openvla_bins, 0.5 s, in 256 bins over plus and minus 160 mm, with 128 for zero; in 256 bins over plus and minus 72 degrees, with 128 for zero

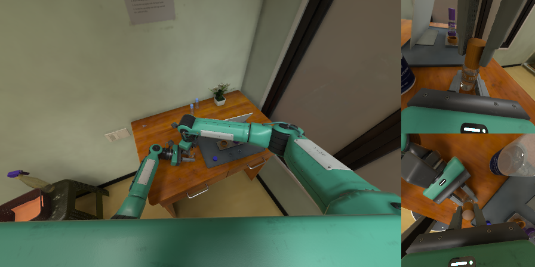R -56 90 793, 0 61 79, 46 -70 54, 27. L -46 136 850, 94 16 29, 5 79 -61, 30. Base. Head -1 52. Camera 776, 0 -62 -79

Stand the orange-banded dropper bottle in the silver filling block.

129 128 128 128 192 210 48 128 128 128 128 128 128 56 128 128 128 128 128
